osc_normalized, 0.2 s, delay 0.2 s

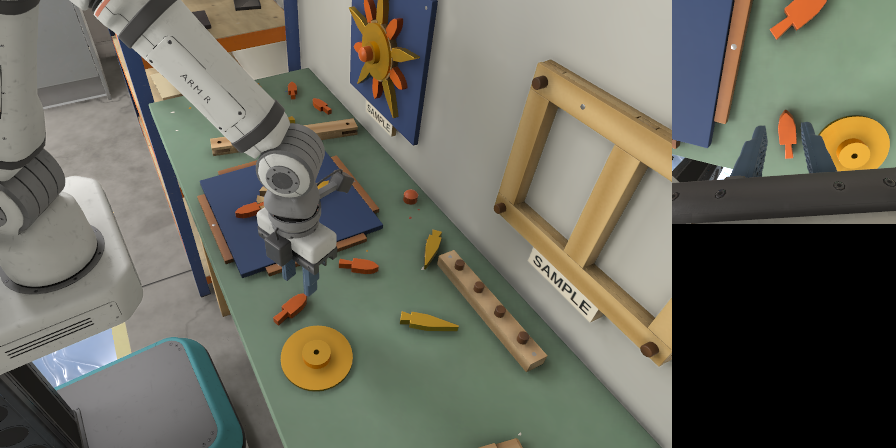R 386 -294 55, -1 0 -100, 31 -95 0, 35. Camera 192 -730 639, 36 61 -70, 86 -51 0

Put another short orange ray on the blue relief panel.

[-0.041, -0.015, -0.046, 0.000, 0.000, 0.000, 0.37]
